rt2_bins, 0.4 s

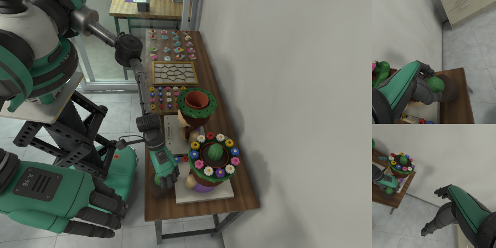R 367 -462 454, 0 0 -100, 100 0 0, 96, tips 15 -12 123, 21 106 124, 4 106 125, -13 107 122, -28 104 102. L 466 -267 138, -1 -1 -100, -59 81 0, 41, tips 15 -18 124, 21 -74 125, 4 -75 125, -13 -71 122, -27 -74 110. Base. Camera 510 -557 814, 4 63 -77, 99 6 10

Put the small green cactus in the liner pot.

0 128 128 128 128 128 128 0 128 128 128 128 128 128 128 128 128 128 128 128 128 128 128 128 128 137 128 128 128 193 128 124 128 128 133 128 128 131 128 128 131 128 128 131 128 128 128 128
